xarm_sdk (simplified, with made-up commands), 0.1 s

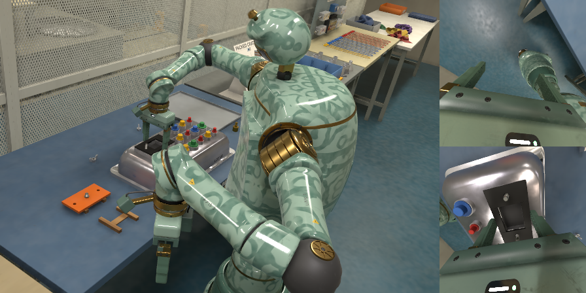R 384 -250 114, -1 0 -100, 85 -52 -1, 71. L 294 382 211, 0 0 -100, 0 -100 0, 110. Base. Camera 279 1041 839, -8 -87 -48, -99 1 15
right.set_servo_cartesian([383.8, -250.3, 113.8, -179.6, 0.2, 58.3])
right.set_gripper_position(550)
left.set_servo_cartesian([293.9, 382.5, 211.1, -179.9, 0.1, 0.1])
left.set_gripper_position(850)
base.move(0.0, 0.0, 0.0)

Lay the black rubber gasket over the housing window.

right.set_servo_cartesian([383.1, -250.2, 108.5, -179.7, 0.2, 58.3])
right.set_gripper_position(523)
left.set_servo_cartesian([293.8, 382.5, 211.1, -179.9, 0.1, 0.1])
